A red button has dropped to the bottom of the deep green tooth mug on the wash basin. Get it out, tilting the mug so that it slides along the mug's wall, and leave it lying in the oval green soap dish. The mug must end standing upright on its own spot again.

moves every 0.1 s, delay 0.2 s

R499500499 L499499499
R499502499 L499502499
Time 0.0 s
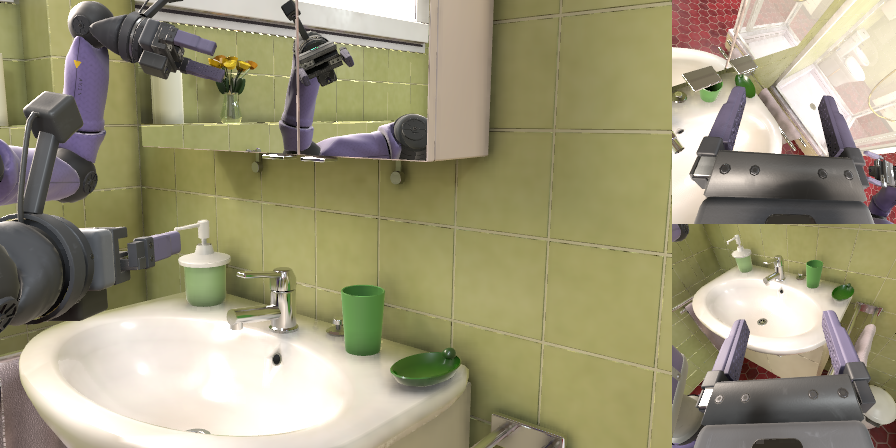C510 R459526378518507598598494482068e413563317 L460482479595529491503460408068e399521486

R499507499e500504494 L499507498e500508500
R499514499e501510489 L499514498e500514501
R499520498e500515490 L499520499e501521500
R499525498e497518493 L499525499e504526499
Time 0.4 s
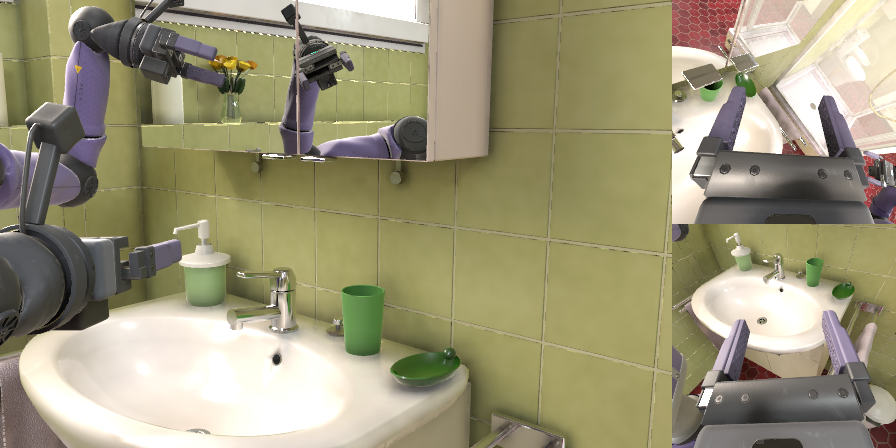C510 R459530378518507598598495482068e413565315 L460486478595530490503460408068e400525486

R499525499e498518495 L499524499e504525499
R499520499e501518496 L499520499e502521500
R498520499e501517496 L498520498e502520500
R499520499e501517496 L498519498e502520500
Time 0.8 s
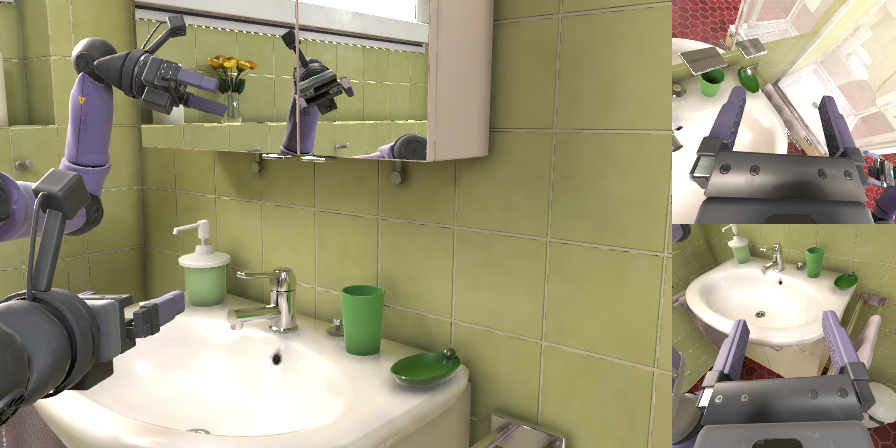C510 R459540378518507598598495482068e412573312 L461497479595529490503460408068e401536486

R499518499e502517496 L499517499e502518501
R498517499e503517496 L499517499e501518501
R499519499e502517496 L498519499e502520500
R499518499e502516495 L498518499e502519500
